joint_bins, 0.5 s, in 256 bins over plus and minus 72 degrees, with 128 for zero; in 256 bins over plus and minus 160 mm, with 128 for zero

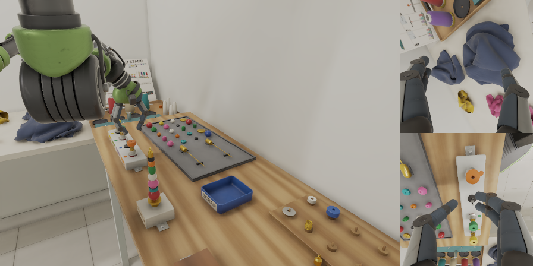R joints -38 -2 99 -38 -84 -108, 433 -36 110, 0 0 -100, -82 57 0, 31, tips 0 -25 146, 12 24 147, -12 24 146. L joints 28 8 94 -6 -108 -8, 520 467 148, 49 27 -83, -80 -25 -55, 126, tips 0 75 145, 12 -74 147, -12 -74 147. Torso joints 812. Base. Camera -157 -542 419, 84 37 -40, 41 -91 1

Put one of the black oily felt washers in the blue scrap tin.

125 132 106 125 141 141 63 128 128 128 128 128 128 128 128 128 128 128 128 128 128 128 255 128 128 128 128 128 128 128 128 128 128 128 128 128
